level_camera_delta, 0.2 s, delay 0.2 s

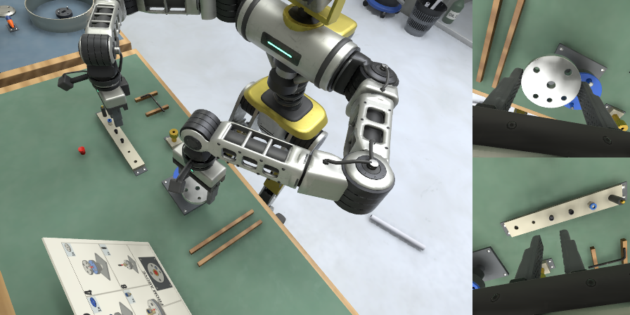R -232 634 550, 0 100 0, -53 0 85, 24. L -5 636 357, 0 100 0, -77 0 64, 75. Base. Camera 756, 11 81 58, 99 -14 0

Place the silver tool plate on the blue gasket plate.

R500500500 L476490554500458500490
